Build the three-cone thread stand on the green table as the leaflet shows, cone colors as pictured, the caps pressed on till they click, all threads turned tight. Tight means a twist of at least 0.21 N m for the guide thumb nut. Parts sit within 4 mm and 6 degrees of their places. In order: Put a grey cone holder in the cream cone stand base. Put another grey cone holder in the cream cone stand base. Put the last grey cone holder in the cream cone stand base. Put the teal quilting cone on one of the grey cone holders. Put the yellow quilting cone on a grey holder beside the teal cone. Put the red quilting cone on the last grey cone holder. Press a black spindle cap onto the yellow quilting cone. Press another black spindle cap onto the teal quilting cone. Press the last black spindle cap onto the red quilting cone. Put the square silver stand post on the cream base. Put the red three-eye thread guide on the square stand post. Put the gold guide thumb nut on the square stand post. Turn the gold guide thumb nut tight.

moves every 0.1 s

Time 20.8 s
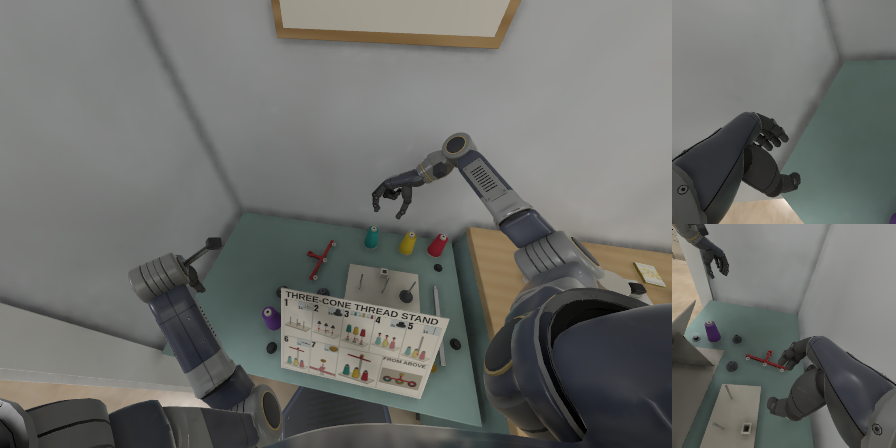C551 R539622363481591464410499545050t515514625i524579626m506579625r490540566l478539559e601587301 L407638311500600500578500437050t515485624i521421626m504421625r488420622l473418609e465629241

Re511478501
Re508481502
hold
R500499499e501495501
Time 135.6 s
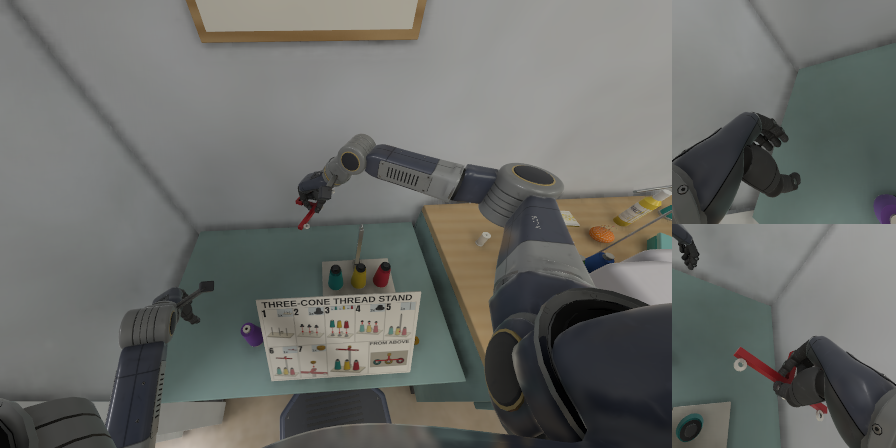C551 R484618361500600500408500540000t516538624i516560626m506545563r490543556l478542551e578566324 L402655297500600500572500430050t515485624i521421626m504421625r488420622l473418609e435623201

B498511426
B497511424
B497511423
B498512424
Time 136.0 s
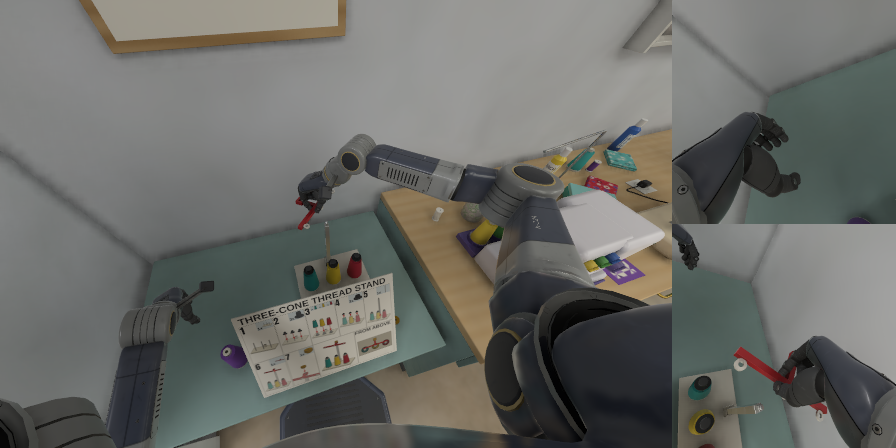C551 R484618361500600500408500540000t516538624i516560626m506545563r490543556l478542551e578566324 L402655297500600500572500430050t515485624i521421626m504421625r488420622l473418609e435623201

B498511427
B497510431
B498509437
B498509444
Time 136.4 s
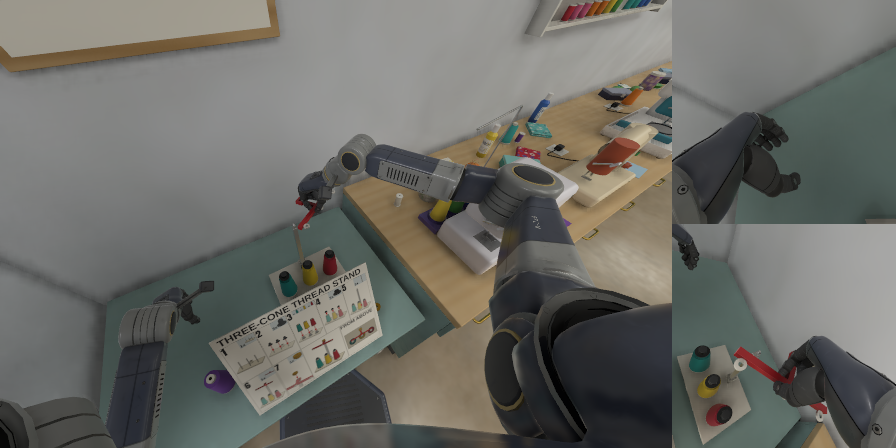C551 R484618361500600500408500540000t516538624i516560626m506545563r490543556l478542551e579566323 L402655297500600500572500430050t515485624i521421626m504421625r488420622l473418609e435623201

B498507452
B498506461
B499504471
B499503481
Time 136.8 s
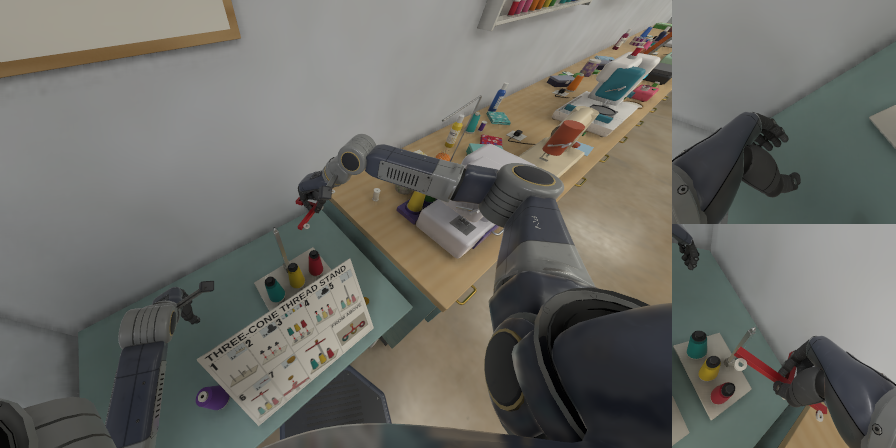C551 R484618361500600500408500540000t516538624i516560626m506545563r490543556l478542551e580566322 L402655297500600500572500430050t515485624i521421626m504421625r488420622l473418609e434623202

hold
hold
hold
hold
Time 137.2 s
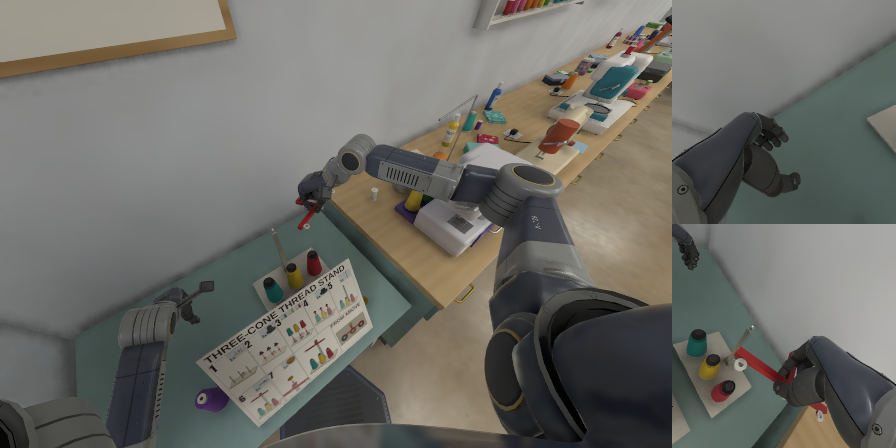C551 R484619361500600500408500540000t516538624i516560626m506545563r490543556l478542551e581566321 L402655297500600500572500430050t515485624i521421626m504421625r488420622l473418609e434623202

R501490499500501500500
R499481497501504500500
R491485490502508500500
R481495482502512499500t503509497i501489496
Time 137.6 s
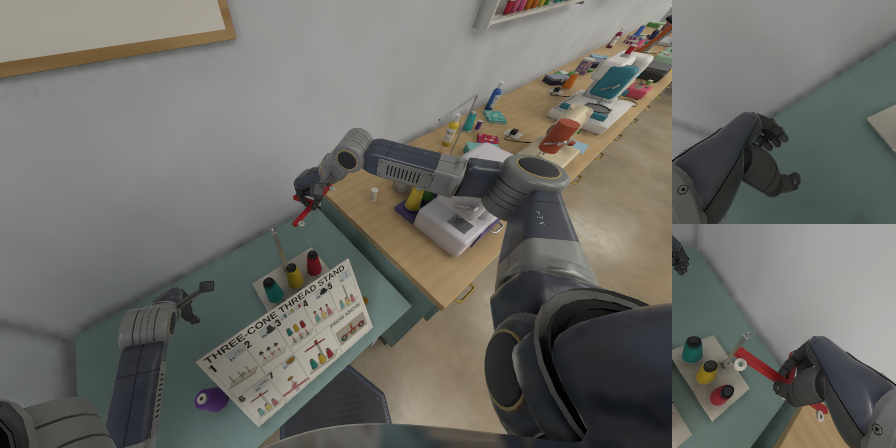C551 R481613358500600502412499548000t516538624i516560626m506545563r490543556l478542551e580562322 L402655297500600500572500430050t515485624i521421626m504421625r488420622l473418609e433623202

R472503474502514499500
R466508469503514499500e471493510
R463510466503513500500e462496511
R464510467502513500500t500510496i501491497e457501509 Le501503502
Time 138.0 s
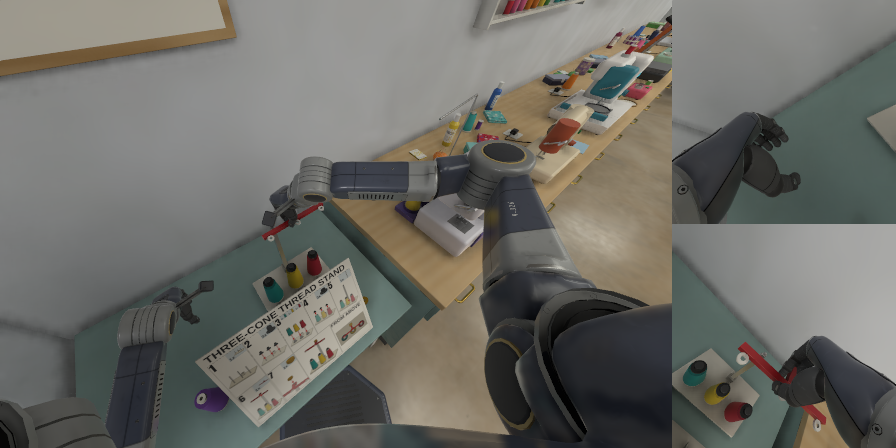C551 R467616345502600505424498565000t518537624i516559625m506545563r490543556l478542551e567557326 L402654297500600500572500430050t515485624i521421626m504421625r488420622l473418609e434622203

R469511471502514500500e457505506
R476512476503514500500
R487515485502510499500
R496513495501506500500
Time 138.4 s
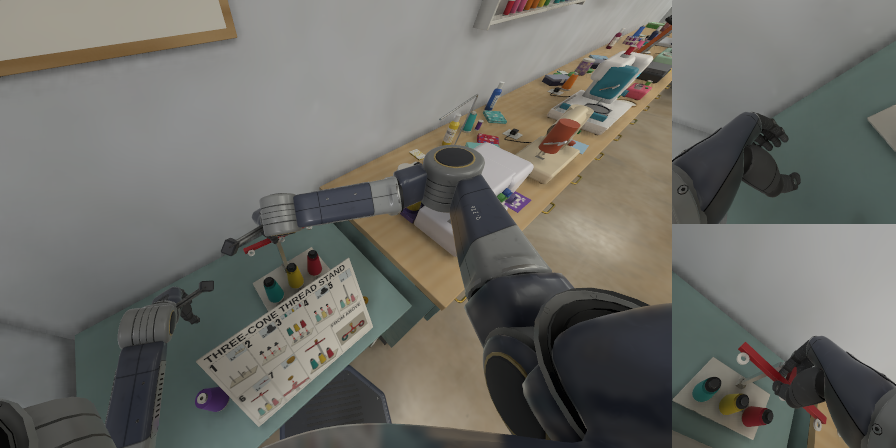C551 R458623337504600508436496577000t517538624i516560625m506545563r490543556l478542551e551561327 L402655297500600500572500430050t515485624i521421626m504421625r488420622l473418609e434623203

R501508500500503500500
R502502500500501500500
Rt499509497
R501499498
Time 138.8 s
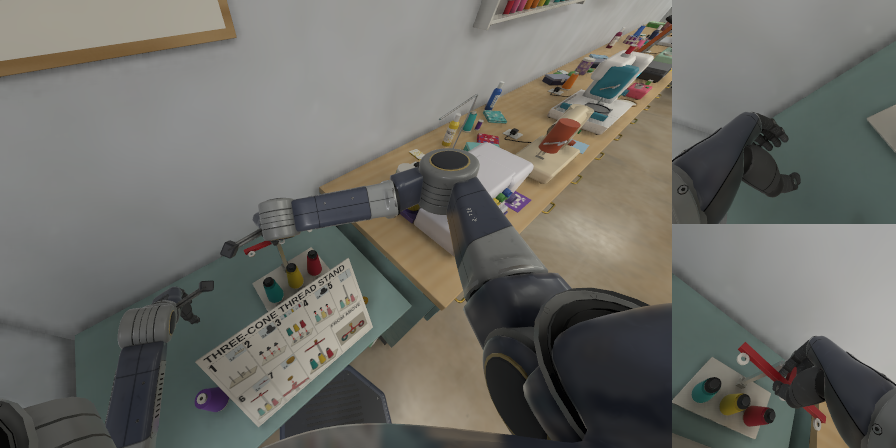C551 R458624337504600508438496578000t517538624i516560625m506545563r490543556l478542551e550563327 L402655297500600500572500430050t515485624i521421626m504421625r488420622l473418609e434623203

hold
hold
R502500500
hold
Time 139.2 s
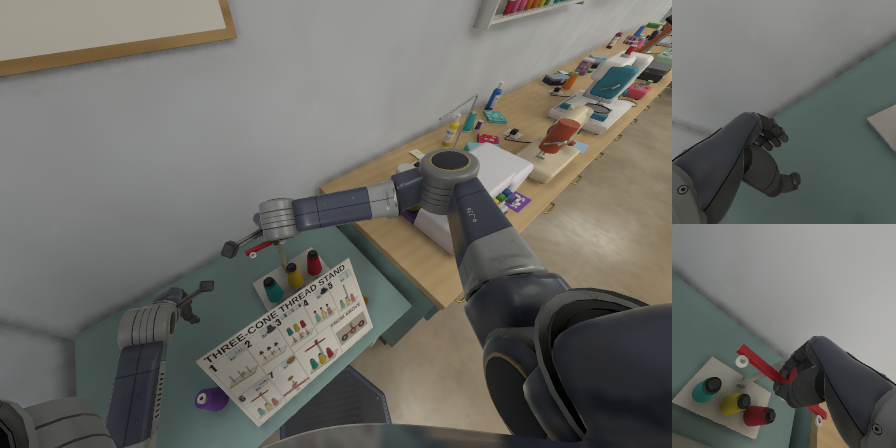C551 R458624337504600508438496578000t516538624i516560625m506545563r490543556l478542551e550563327 L402655297500600500572500430050t515485624i521421626m504421625r488420622l473418609e434623203

hold
hold
R501500498501497500500
R501501498501495499500
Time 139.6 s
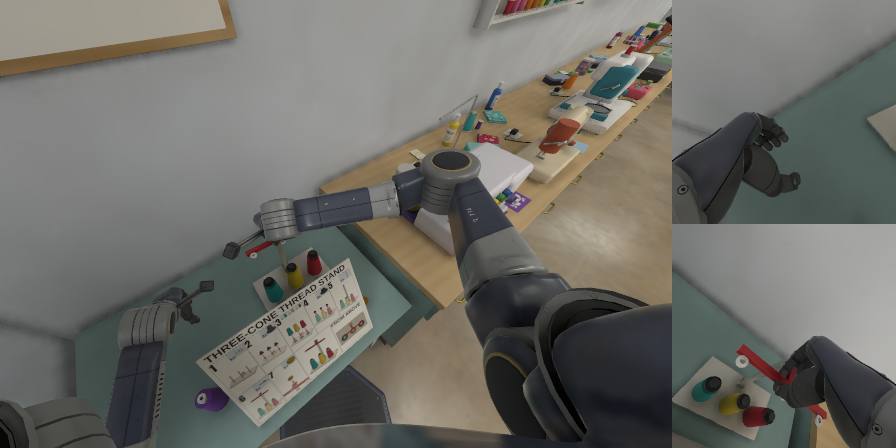C551 R458625337504600509435496576000t516538624i516560625m506545563r490543556l478542551e550563327 L402655297500600500572500430050t515485624i521421626m504421625r488420622l473418609e434623203

R501503499500496499500
R501503500500497500500
R501504499
R501506498
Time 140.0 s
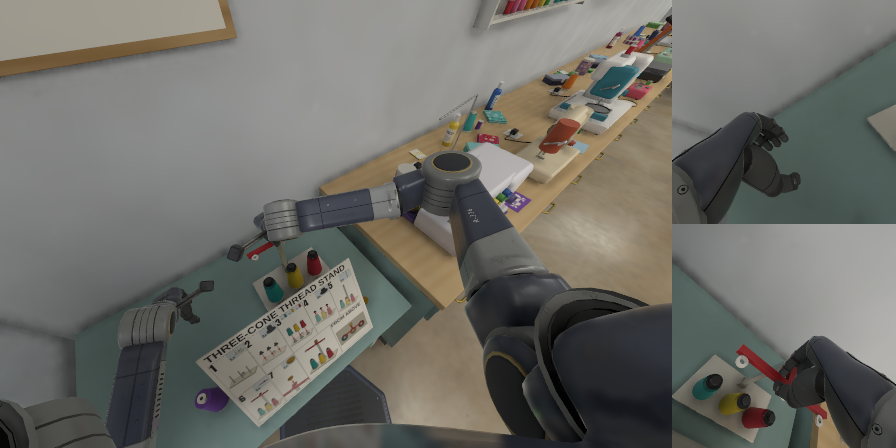C551 R458627337504600509433496574000t516538624i516560625m506545563r490543556l478542551e551564327 L402655297500600500572500430050t515485624i521421626m504421625r488420622l473418609e434623203

R501506499
R501506499
R501506499
R501506499e499499500
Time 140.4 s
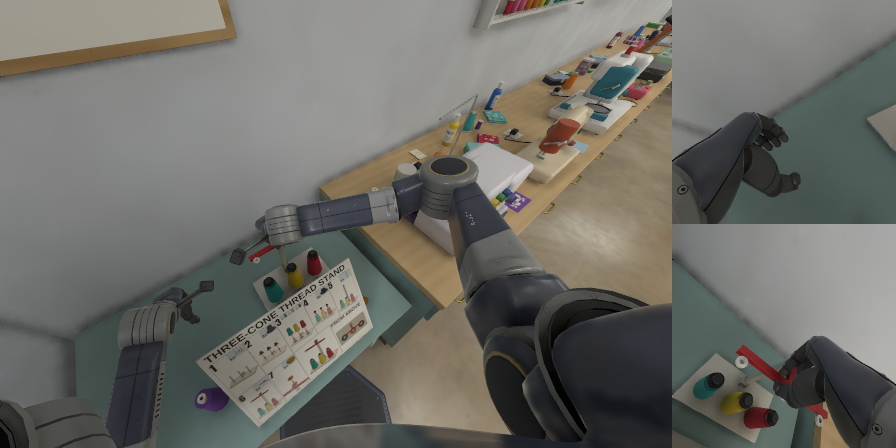C551 R458630337504600509433496574000t516538624i516560625m506545563r490543556l478542551e551566327 L402655297500600500572500430050t515485624i521421626m504421625r488420622l473418609e434623203

R501506499e499499500
R501505499e498504499
R501503499e500502500
Re500501500
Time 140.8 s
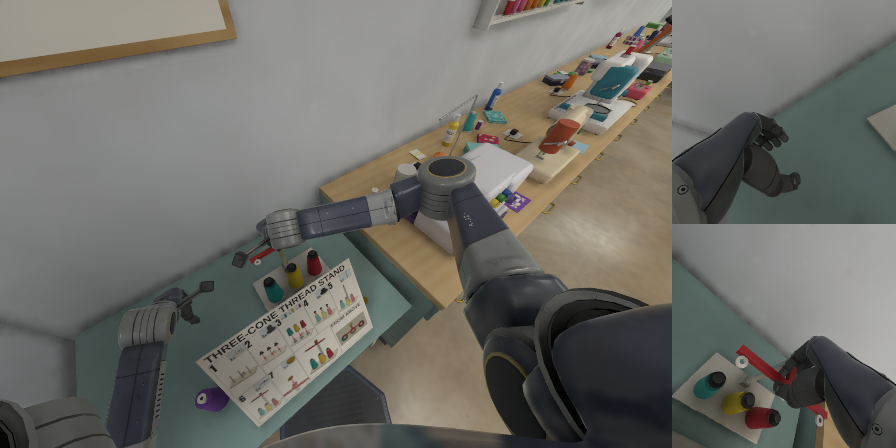C551 R458632337504600509433496574000t516538624i516560625m506545563r490543556l478542551e551566327 L402655297500600500572500430050t515485624i521421626m504421625r488420622l473418609e434622203

hold
hold
Rt499507498i501492498
Rt500502499i501497499
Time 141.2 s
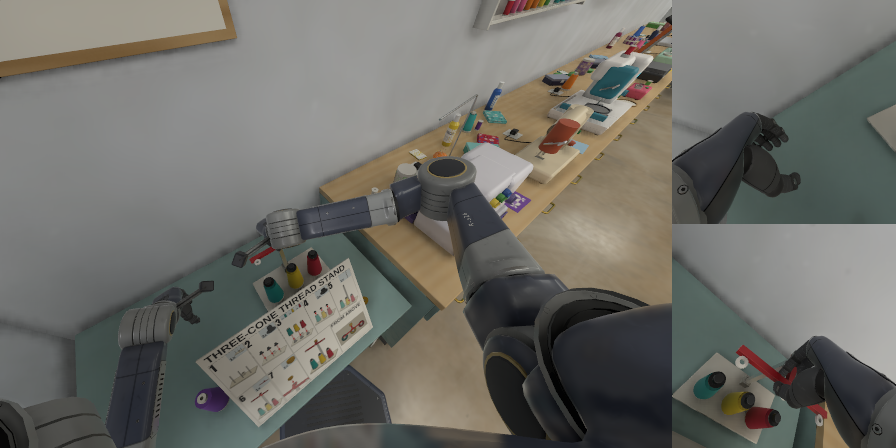C551 R458632337504600509433496574000t515537624i516560625m506545563r490543556l478542551e551566327 L402655297500600500572500430050t515485624i521421626m504421625r488420622l473418609e434623203

Rt500499500i500501500
Rt501498500i500502500
Rt500497500i499503500
Rt500496500i499504500
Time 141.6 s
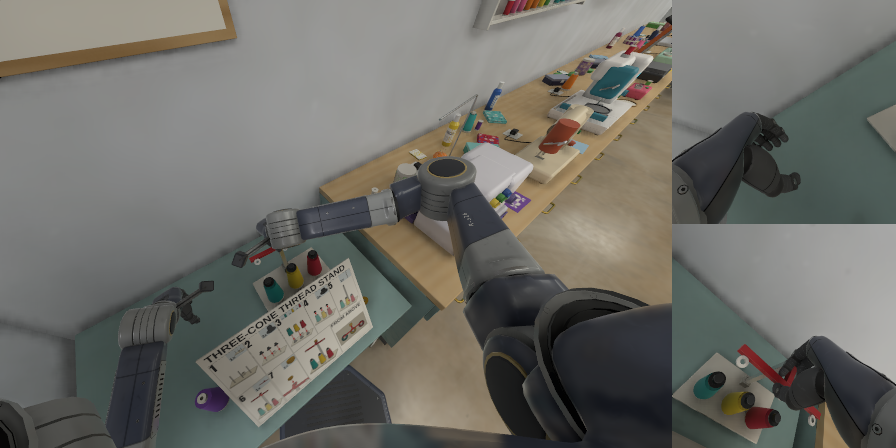C551 R458632337504600509433496574005t516534624i515563625m506545563r490543556l478542551e551566327 L402655297500600500572500430050t515485624i521421626m504421625r488420622l473418609e434623203

Rt500487500i500512500m500498503r500498504l500498504
Rt500485500i500512500m500498505r500499504l500499503
Rm500499508r500498507l501498506
Rm500500506l501499504
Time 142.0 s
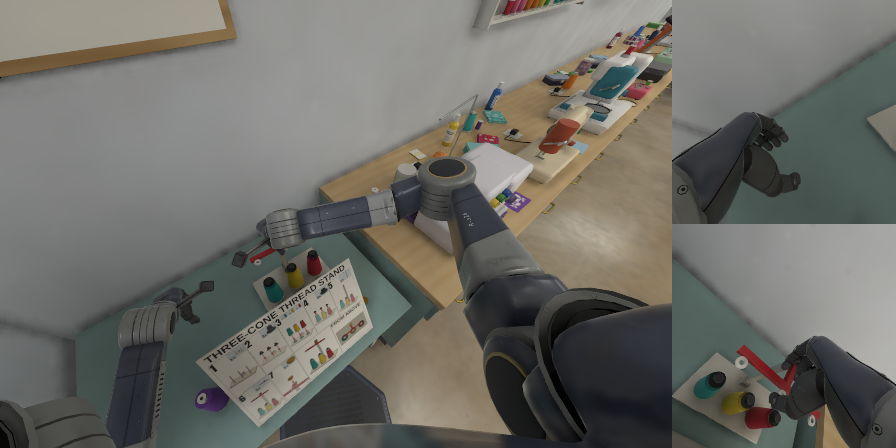C551 R458632337504600509433496574024t516520624i515575625m506543570r490541562l478539556e551566327 L402655297500600500572500430050t515485624i521421626m504421625r488420622l473418609e434623203

Rm500501505r500500503l500500503
Rt500499500r500500502l500500502
Rm500500502r500500502
R501499499
R501497499r500500501l501500501
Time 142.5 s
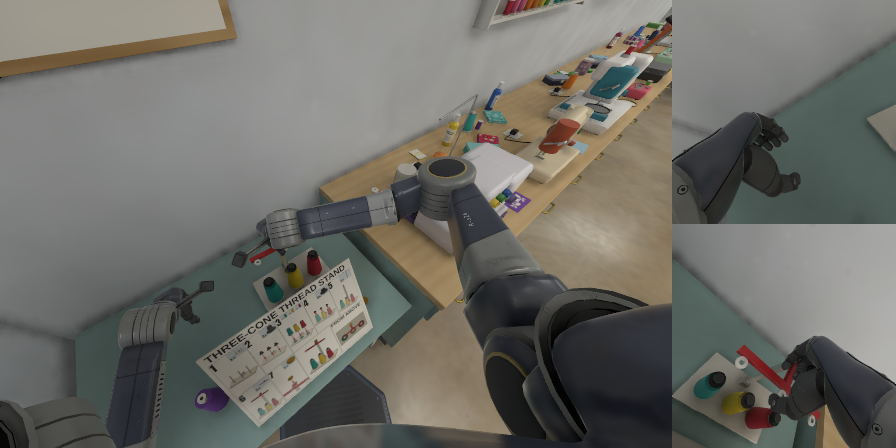C551 R458632337504600509433496574026t515518624i515576625m506543574r490540565l478539559e551566327 L402655297500600500572500430050t515485624i521421626m504421625r488420622l473418609e434623203

R501489499r500500501
R501479499
R501473499
R504471499500499500500e504483501
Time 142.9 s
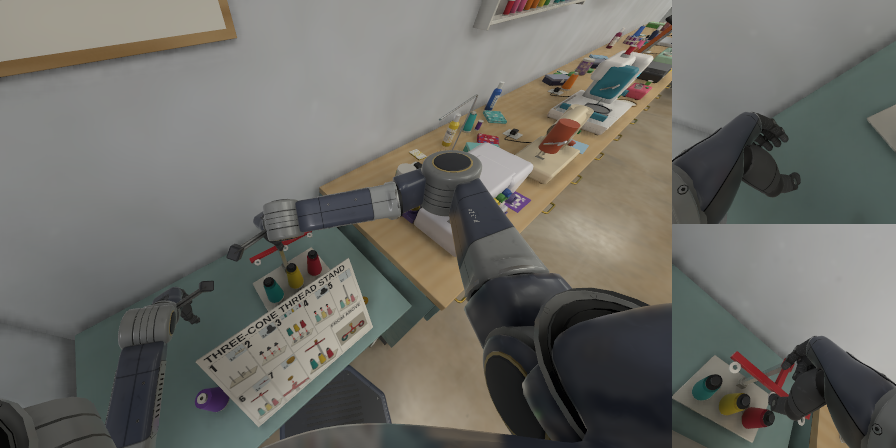C551 R458624337504600509433496574026t515518624i515576625m506543574r490540566l479539560e551563327 L402655297500600500572500430050t515485624i521421626m504421625r488420622l473418609e434623203

R520476501500497500500e522483500 Le500500501
R538483504499495500500e542489497
R549492506499494500500e555495492
R554498507499494501500e558495486 Le501502502
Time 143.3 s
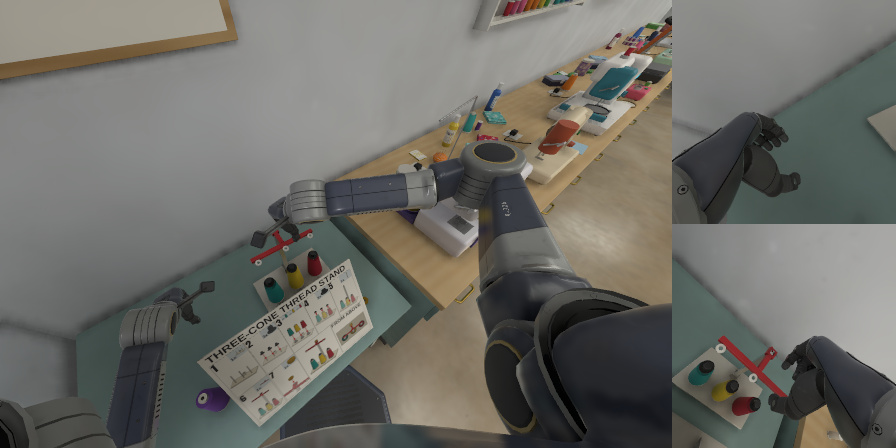C551 R472617339504600509428496569026t515518624i515576625m506543574r490540566l479539560e568558326 L402656297500600500572500430050t515485624i521421626m504421625r488420622l473418609e434622202

R555502506498493500500e558496481
R553502506498493500500e557498475
R552503505499493500500e553496471
R552506504499493500500e548495468
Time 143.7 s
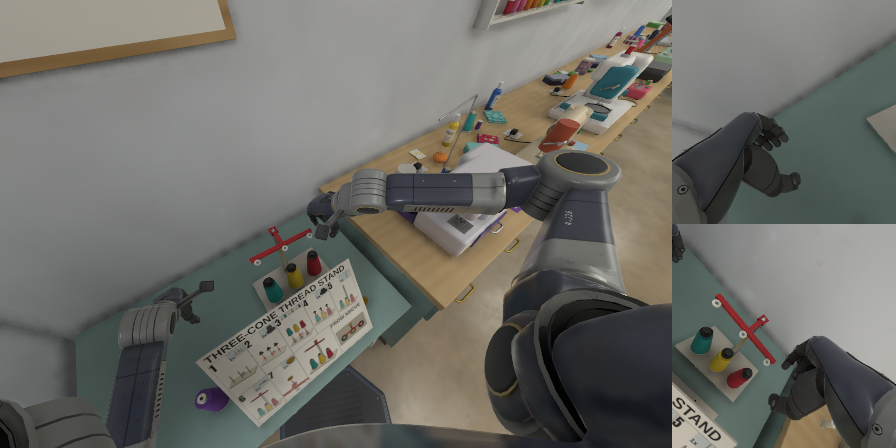C551 R496618343502600507421497561026t515518624i515576625m506543574r490540566l479539560e593556315 L402655297500600500572500430050t515485624i521421626m504421625r488420622l473418609e434623202

R552512502498492500500e543498466
R550517500498492500500e537501465
R545526497498491500500e529508468
R539534493498491500500e522513472
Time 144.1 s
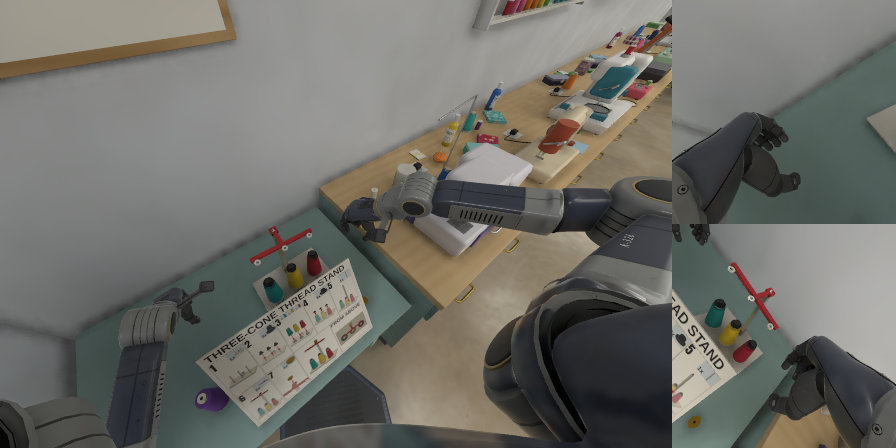C551 R517626343501600505414498551026t515518624i515576625m506543574r490540566l479539560e610557301 L401655297500600500572500430050t515485624i521421626m504421625r488420622l473418609e433623203

R531540489499491500500
R524544486499491500500
R517547484499492500500
R512548483499493499500e501527489
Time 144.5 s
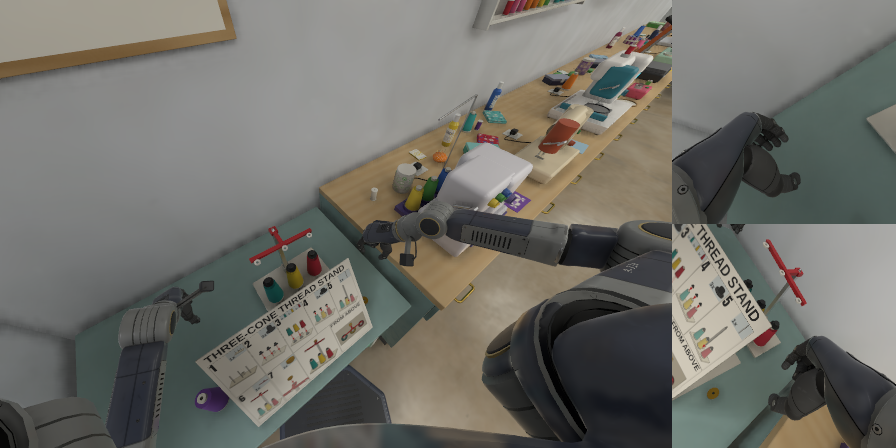C551 R529646338500600502408499540026t515518624i515576625m506543574r490540566l479539560e616568291 L401655297500600500572500430050t515485624i521421626m504421625r488420622l473418609e434623203

R509549482499493499500e498526492
R508549482499493500500e497528490
R506546483499493500500e495530490
R503542485499494500500e493529491
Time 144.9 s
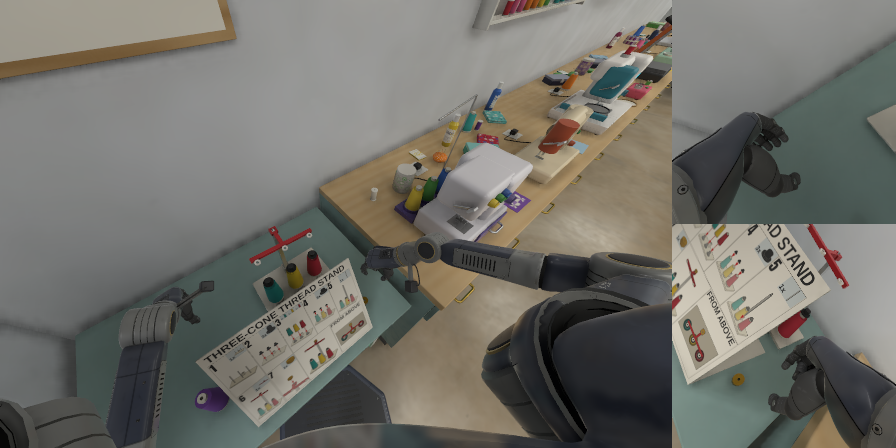C551 R533668331500600501404500530026t515518624i515576625m506543574r490540566l479539560e615581286 L401655297500600500572500430050t515485624i521421626m504421625r488420622l473418609e434623203

R499536487e491525494
R496531489500499500500e491520497
R493529491
R491527491
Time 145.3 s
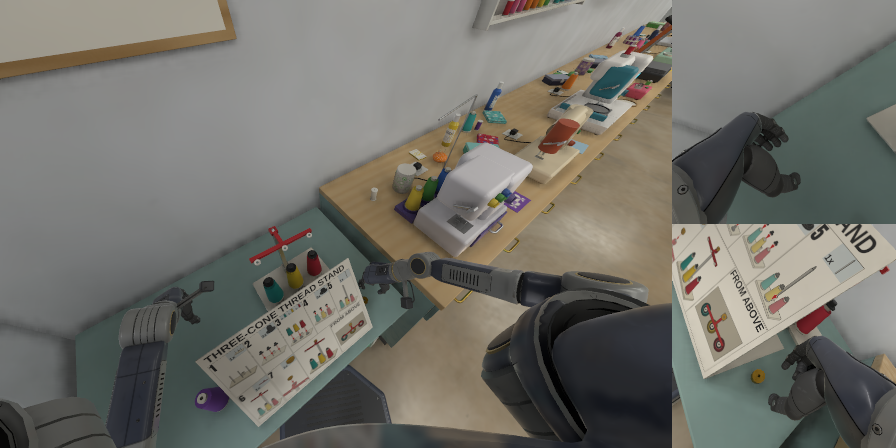C551 R531683326500600500404500527026t515518624i515576625m506543574r490540566l479539560e611591284 L401655297500600500572500430050t515485624i521421626m504421625r488420622l473418609e434623203

R491525492
R492521493
R495511496
hold
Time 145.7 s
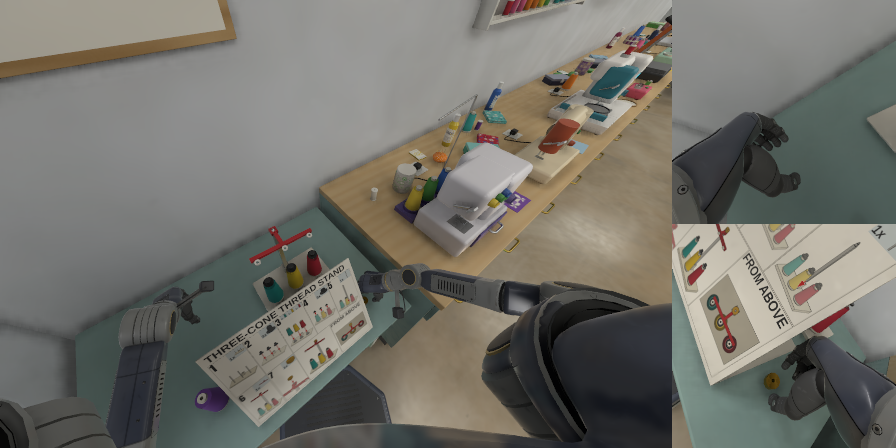C551 R528692323500600500404500527026t515518624i515576625m506543574r490540566l479539560e607597283 L402655297500600500572500430050t515485624i521421626m504421625r488420622l473418609e434623203

hold
hold
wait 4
Re499504496
R499500499e497514484
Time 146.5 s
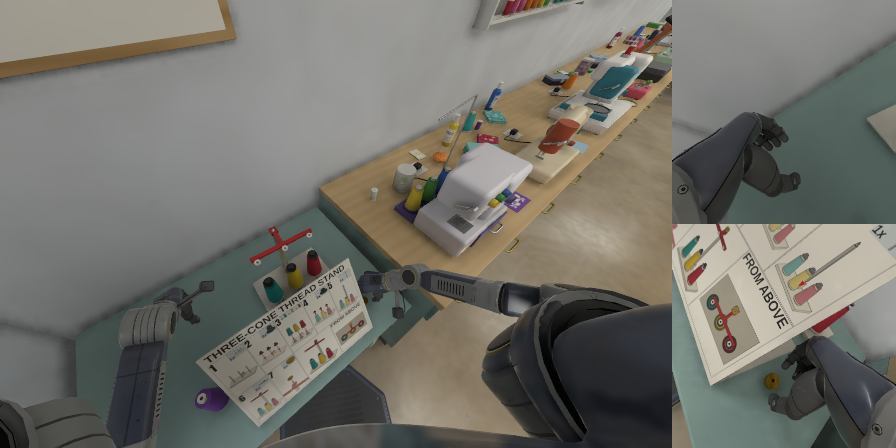C551 R528692323500600500404500527026t515518624i515576625m506543574r490540566l479539560e607598282 L402655297500600500572500430050t515485624i521421626m504421625r488420622l473418609e434623203

Re494522474
Re490525470
Re487525470
Re484524472
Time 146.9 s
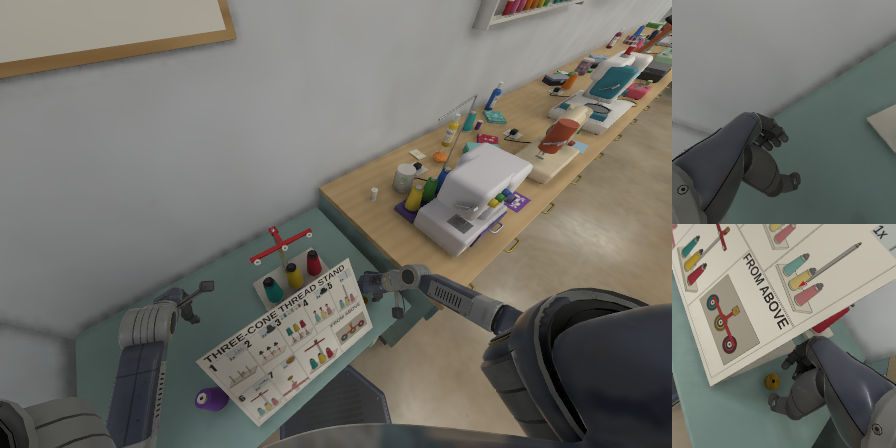C551 R528692323500600500404500527026t515518624i515576625m506543574r490540566l479539560e603608270 L401655297500600500572500430050t515485624i521421626m504421625r488420622l473418609e434623203

Re486517480
hold
R501500500
hold
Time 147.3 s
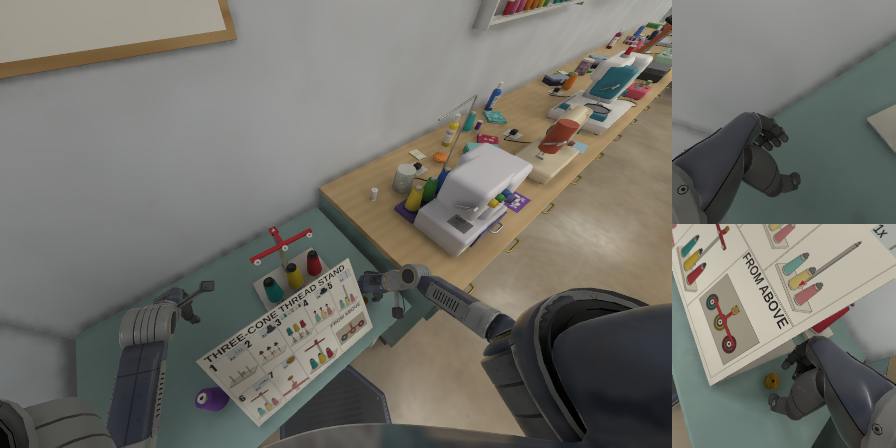C551 R528692324500600500404500527026t515518624i515576625m506543574r490540566l479539560e600613264 L402655297500600500572500430050t515485624i521421626m504421625r488420622l473418609e434623203

hold
R499503498t500501500i500499500
R497507497t500504500i500495500
R497509498
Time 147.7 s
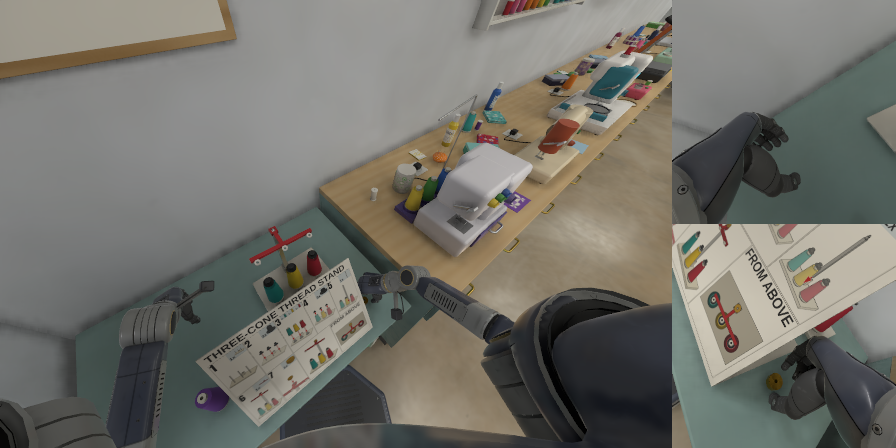C551 R527694323500600500404500527022t516521624i515573625m506543574r490540566l479539560e599613264 L402655297500600500572500430050t515485624i521421626m504421625r488420622l473418609e434623203

R498509499t500504500i500495500
R499509499t500503500i500495500
R500508499t500503500i500495500
Rt500503500i500495500
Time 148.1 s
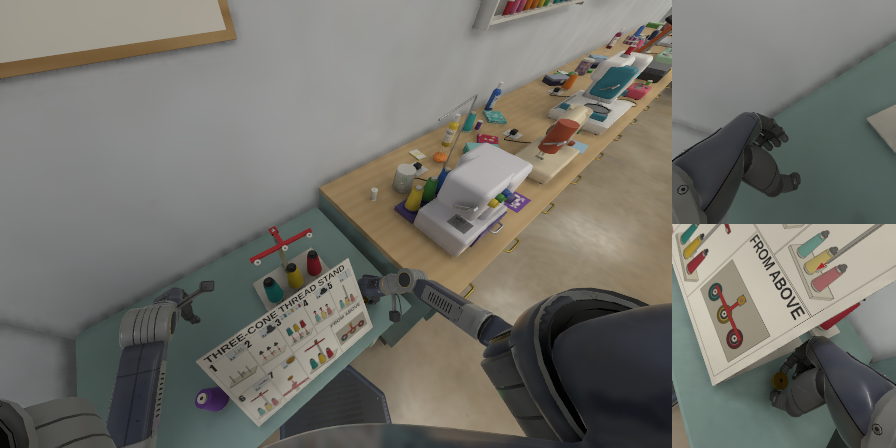C551 R527698323500600500404500527016t516524624i515567625m506543574r490540566l479539560e597615265 L402655297500600500572500430050t515485624i521421626m504421625r488420622l473418609e434623203

Rt499503500i500495500
R500500499t499503500i500495500
Rt500504500i500499500
Rt500502500i500496499
Rt501506498i501492497m500500498r500500498l500500498
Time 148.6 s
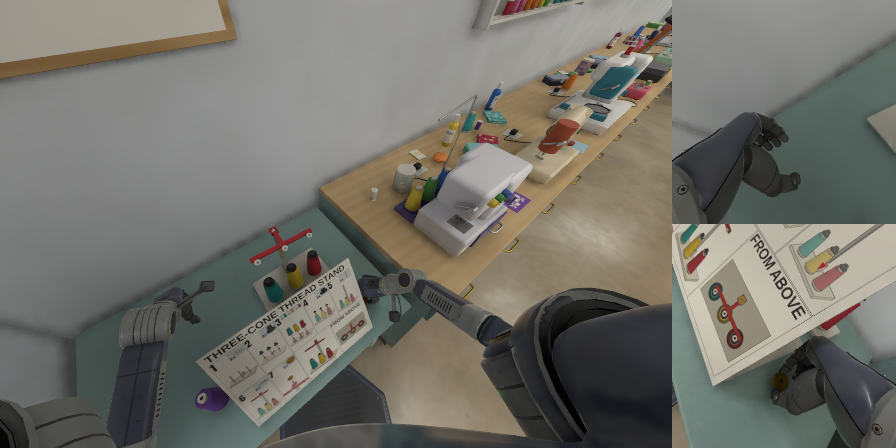C551 R527698323500600500404500527013t515526624i515565626m506543574r490540566l479539560e597615265 L402655297500600500572500430050t515485624i521421626m504421625r488420622l473418609e434623203

Rt501509498i502489497m500500497r500500497
Rm500500497r500500497l501500497
Rt500510498m500500497r500500497
Rt501510498m500500497r500500497l501501497
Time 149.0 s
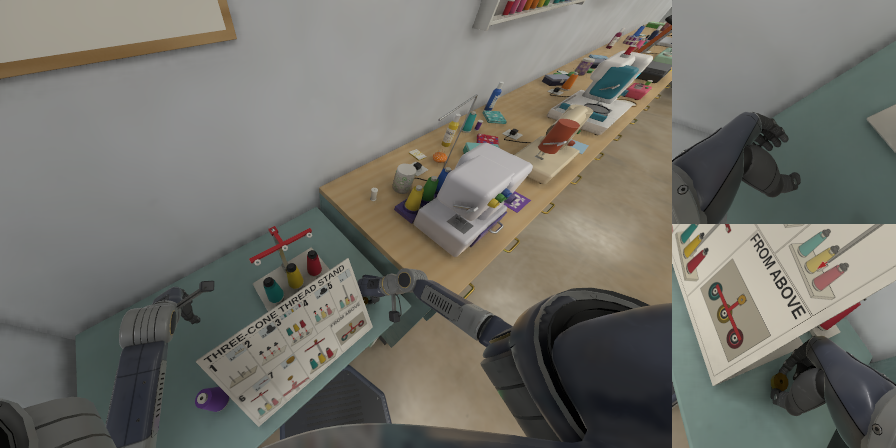C551 R527698323500600500404500527012t515527624i516563625m507543570r490540562l479539556e597615264 L402655297500600500572500430050t515485624i521421626m504421625r488420622l473418609e434623203

R500498499m500500497r500500497
R502488501m500500497r500501497l500500498
R505477503m500500497r500501497l500500498
R510466508
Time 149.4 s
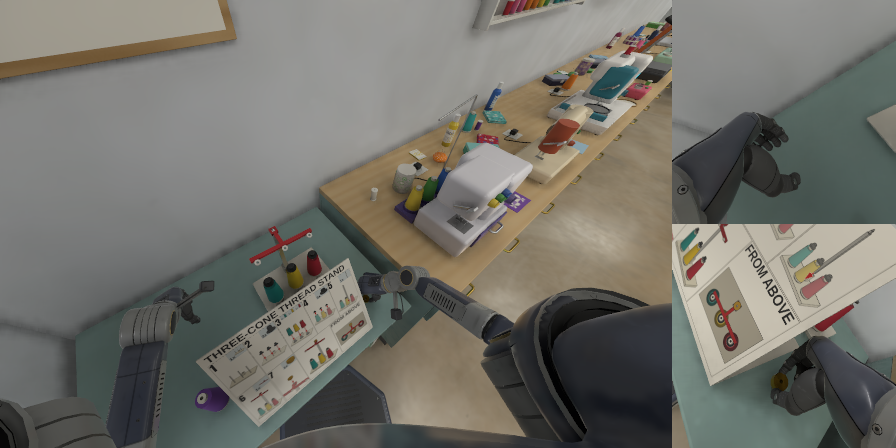C551 R528693324500600500404500527012t515527624i516563625m507544566r490541559l479540553e599613264 L402655297500600500572500430050t515485624i521421626m504421625r488420622l473418609e434623203

R513458512500499500500m500500497r500501498l500501498
R512452514500498500500
R507450515500496500500
R501449515500494500500m500501499r500501499l500501499
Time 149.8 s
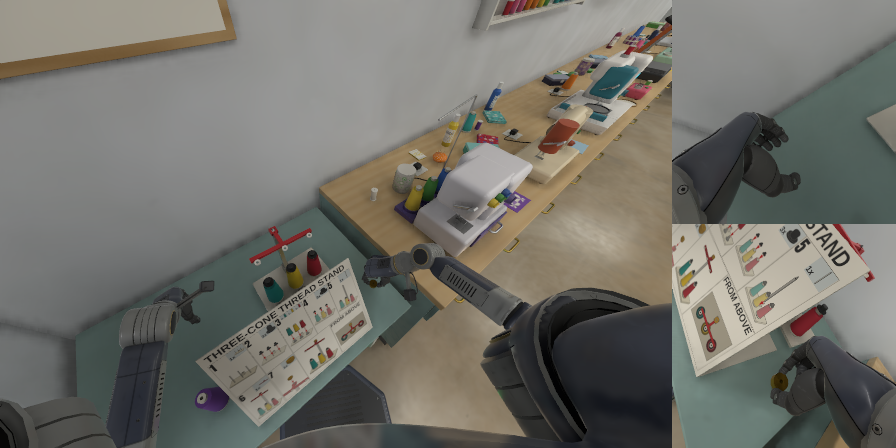C551 R533673330500600500403500524012t515527624i516563625m507544564r490542557l478541552e606606269 L401655297500600500572500430050t515485624i521421626m504421625r488420622l473418609e434623203

R497449515500493500500e510479526
R495449515500493500500e508478529
R494449515500493500500e504478530
R494449515500492500500e502477530
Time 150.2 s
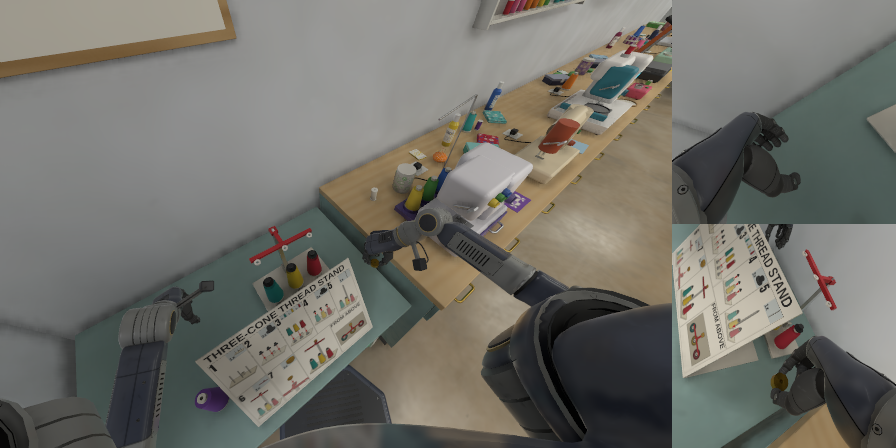C551 R531650337500600501401500513012t515527624i516563625m507545563r490543556l478542551e609596281 L402655297500600500572500430050t515485624i521421626m504421625r488420622l473418609e434623203

R493450514500492500500e500476530
R489451514500492501500e496475532
R484452514500491501500e491475534
R476456514500490500500e484476537
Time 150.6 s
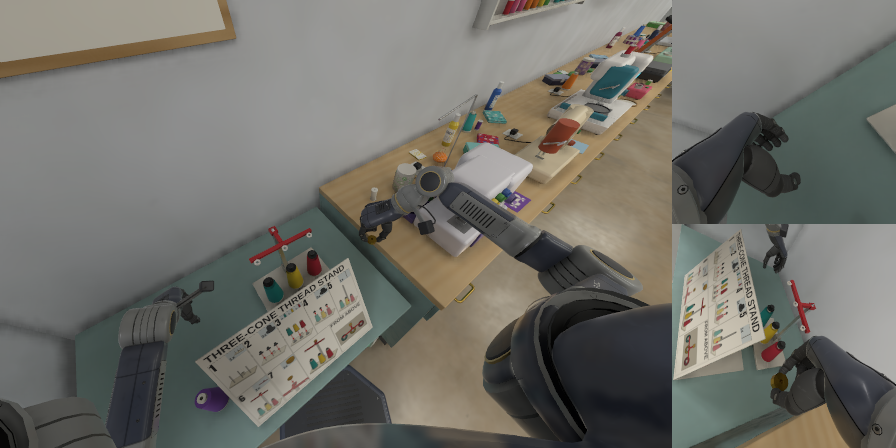C551 R525628344499600501400499499012t515527624i516563625m507545563r490543556l478542551e607585295 L401655297500600500572500430050t515485624i521421626m504421625r488420622l473418609e433623203

R468461513500490500500e478476539
R459469510500491500500
R453478508501491500500
R450487505501491500500e462488532
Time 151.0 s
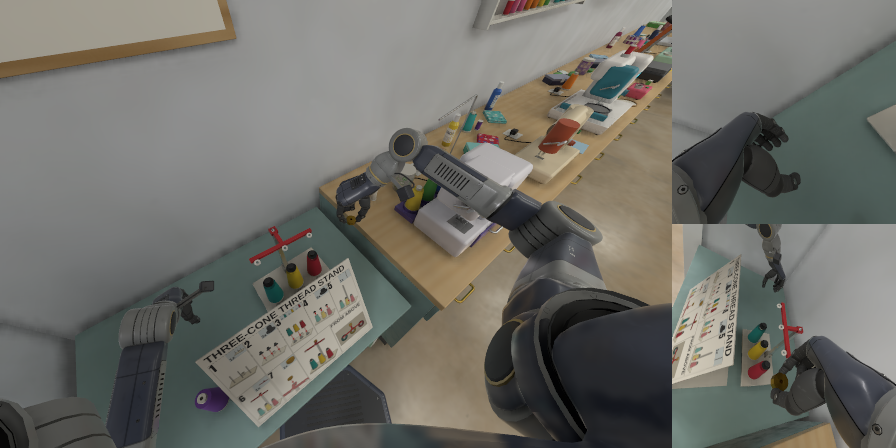C551 R508614349500600501401500484012t515527624i516563625m507545563r490543556l478542551e594576311 L402655297500600500572500430050t515485624i521421626m504421625r488420622l473418609e434623203

R448493503500492500500e459490528
R448497502500492501500e457493524
R448499502501492501500e454494521
R447500501501492500500e451495517
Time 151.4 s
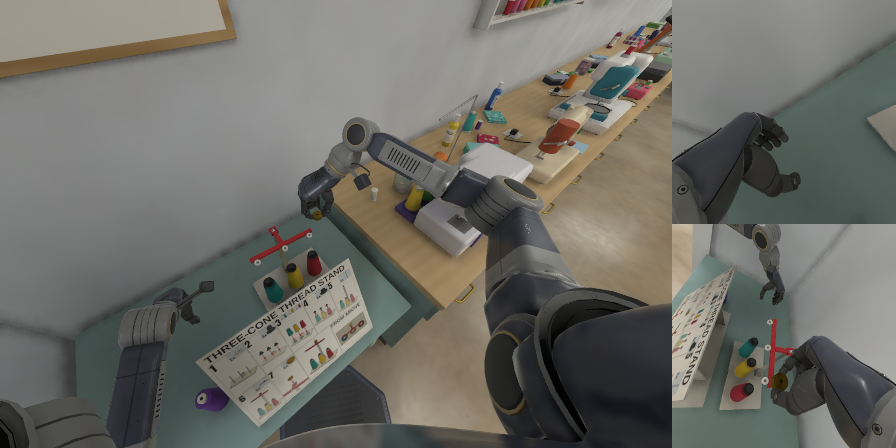C551 R484612350499600500404499472012t515527624i516563625m507545563r490543556l478542551e575572322 L402655297500600500572500430050t515485624i521421626m504421625r488420622l473418609e434623202

R447500501501493500500e449494513
R448501502501493501500e447494509
R450504502501493501500e446496504
R459514501501492501500e450500500
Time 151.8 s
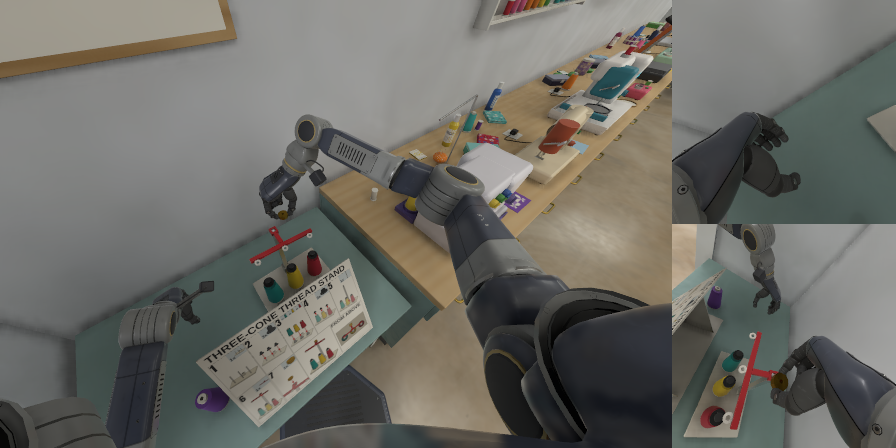C551 R461613350499600501408499461012t515527624i516563625m507545563r490543556l478542551e550570326 L402655297500600500572500430050t515485624i521421626m504421625r488420622l473418609e434623202

R470524500501492501500t502510498
R486526500501494500500
R498522499500497500500
R503512499
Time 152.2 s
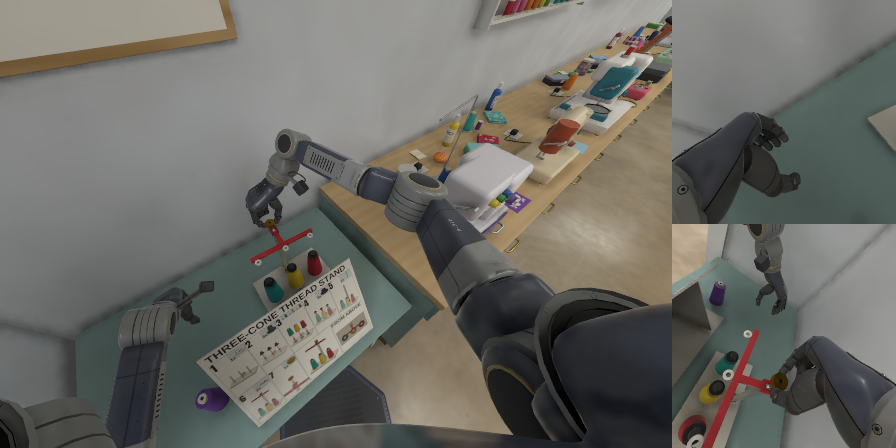C551 R452624350499600500412500452012t516527624i516563625m507545563r490543556l478542551e539573324 L402655297500600500572500430050t515485624i521421626m504421625r488420622l473418609e434623202

R502503499501500501500
hold
hold
R502502499
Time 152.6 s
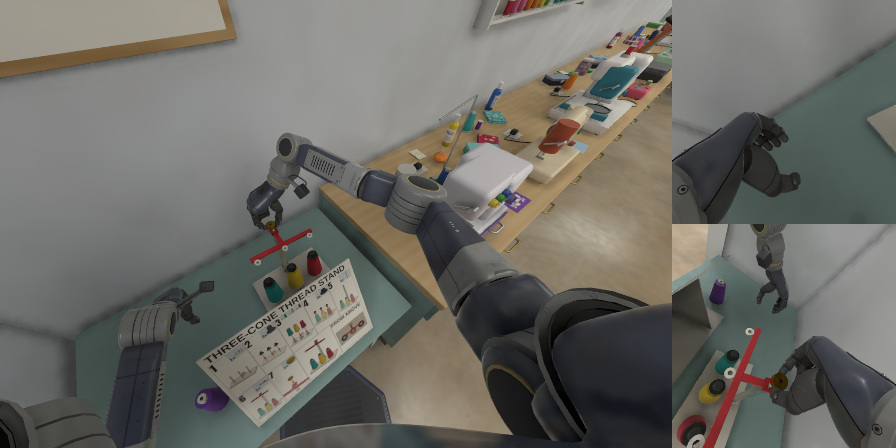C551 R452625350498600501412499452012t517527624i516563625m507545563r490543556l478542551e538574324 L402655297500600500572500430050t515485624i521421626m504421625r488420622l473418609e434623202

R503505500
R503505500
R502504499500500500500
hold
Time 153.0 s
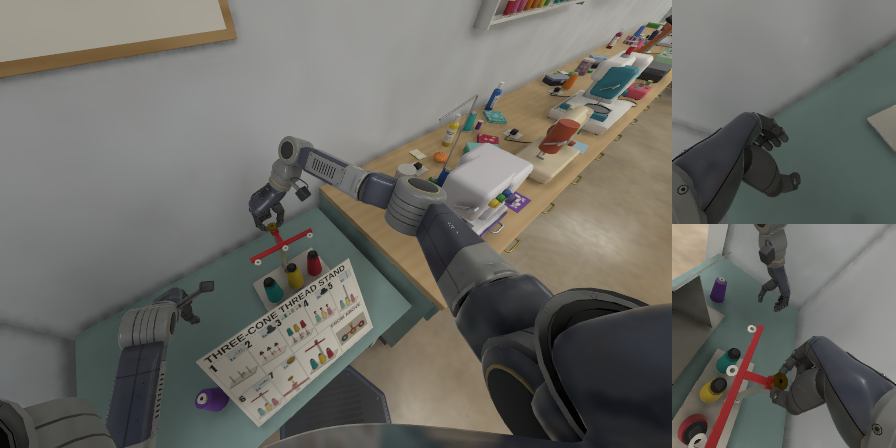C551 R453627351499600501412499452012t517527624i516563625m507545563r490543556l478542551e539575323 L402655297500600500572500430050t515485624i521421626m504421625r488420622l473418609e434623202

hold
hold
hold
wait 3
R502500499500508500500
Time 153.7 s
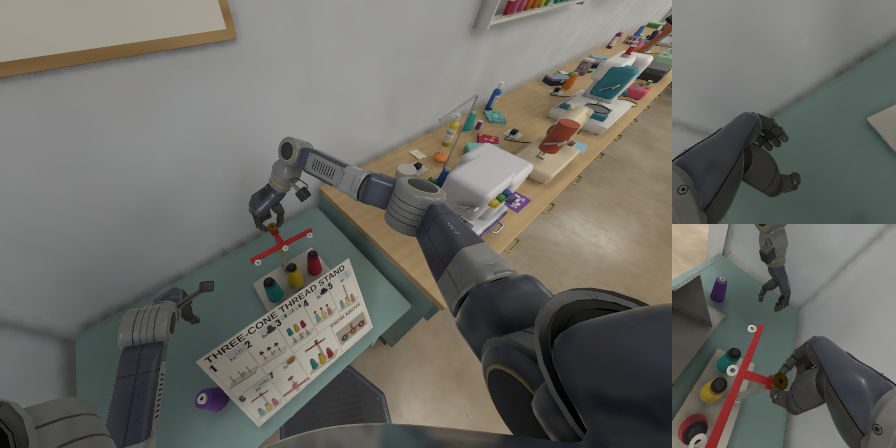C551 R453628351499600501411499454012t517527624i516563625m507545563r490543556l478542551e539575323 L402655297500600500572500430050t515485624i521421626m504421625r488420622l473418609e434623202

R501500499500518500500e519503502
R502500499500526500500
R502500499499532501500
R502500499499534501500e525495502
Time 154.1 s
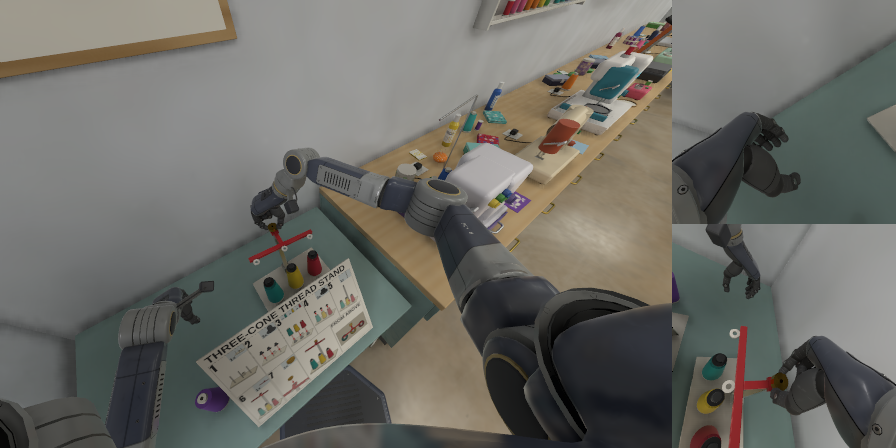C551 R453628351499600501400499495012t516527624i516563625m507545563r490543556l478542551e549576324 L402655297500600500572500430050t515485624i521421626m504421625r488420622l473418609e434623202

R501500499500534501500
R501500499500534500500
R500500498499534500500
R500500498499535501500
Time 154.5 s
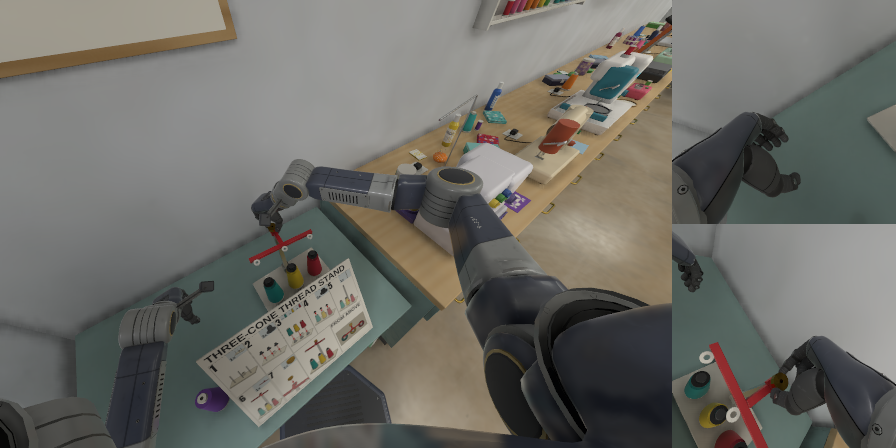C551 R453628351499600501411499545012t516527624i516563625m507545563r490543556l478542551e554571326 L402655297500600500572500430050t515485624i521421626m504421625r488420622l473418609e434623202

R501500498499535501500e490491502
R501500499500534500500
R500500499500534500500
R500500499500535501500e475500499
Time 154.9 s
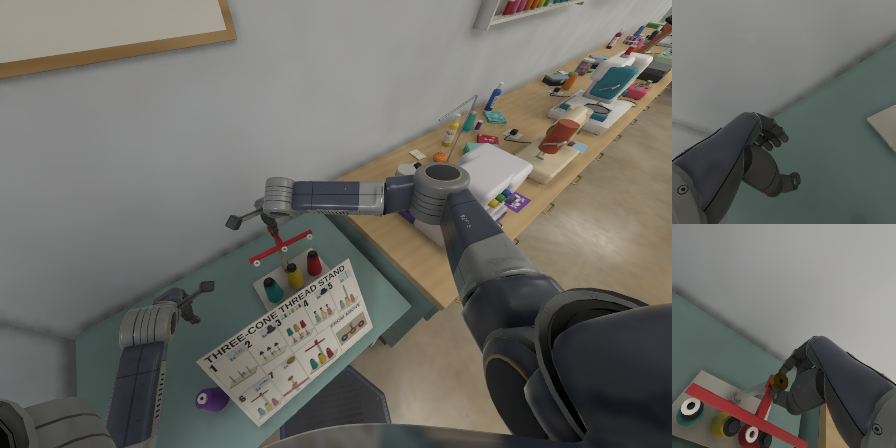C551 R453628351499600501445499584012t516527624i516563625m507545563r490543556l478542551e548569326 L402656297500600500572500430050t515485624i521421626m504421625r488420622l473418609e434623202

R501500499499535501500
R501500500499535500500
R501500499499535500500e465501494
R501500498499535500500
